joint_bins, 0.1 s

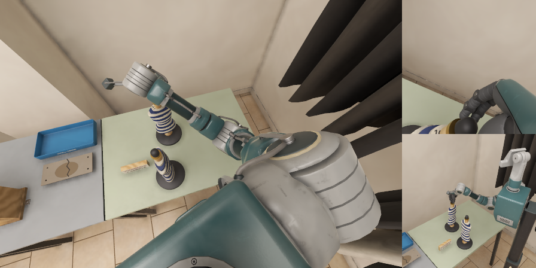R joints 29 15 -27 106 -5 -103 52, 566 -129 332, 1 0 -100, 87 -50 1, 20, tips 15 29 124, 24 64 125, 6 64 125, -10 42 57, -22 41 51. Torso joints 912. Base. Head -34 63. Camera 105 -39 852, 37 -25 -89, -57 -82 0

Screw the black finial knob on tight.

128 128 128 128 128 128 128 16 127 126 129 128 129 129 128 130 129 128 128 128 128 128 128 128 128 128 128 128 128
